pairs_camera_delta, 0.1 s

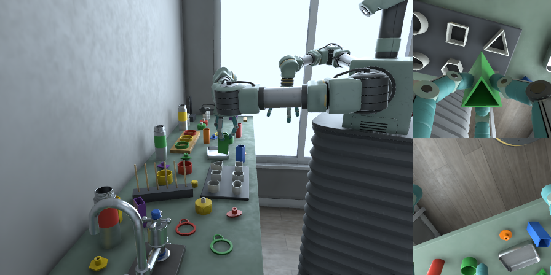R 379 -104 1384, 1 95 31, -88 15 -44, 142, tips 0 -82 147, 71 41 147, -71 41 147. L 74 -5 1197, 1 95 31, -59 -24 77, 22, tips 0 18 146, 17 -10 146, -17 -10 147. Base. Camera 546, -2 -95 -31

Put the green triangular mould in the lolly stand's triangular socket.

R: position x=-3 y=+0 z=-4 rotation rx=+0.2 ry=+0.0 rz=-0.2 | L: position x=-3 y=+2 z=-4 rotation rx=+0.1 ry=+0.0 rz=-0.1 grip=-15 thumb thumb_x=+0 thumb_y=-8 thumb_z=-4 index index_x=-9 index_y=+6 index_z=-5 middle middle_x=+9 middle_y=+6 middle_z=-4 | base forward=+8 left=+39 turn_left=-4.8
